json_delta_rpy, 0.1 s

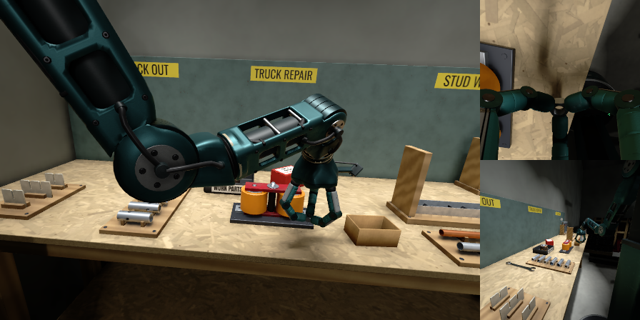R 528 135 68, 1 0 -100, -61 -79 -1, 14, tips 0 -16 135, 13 7 135, -13 8 136. Base. Camera 254 -264 335, 26 92 -28, 97 -26 4

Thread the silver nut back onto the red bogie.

{"arm": {"position": {"x": -2.0, "y": 8.5, "z": 13.8}, "rotation": {"roll": -0.3, "pitch": 0.3, "yaw": 4.5}, "grip": 0.00, "thumb": {"thumb_x": 0.0, "thumb_y": 2.0, "thumb_z": -1.0}, "index": {"index_x": -2.0, "index_y": -1.0, "index_z": -3.0}, "middle": {"middle_x": 2.0, "middle_y": -1.0, "middle_z": -3.0}}}
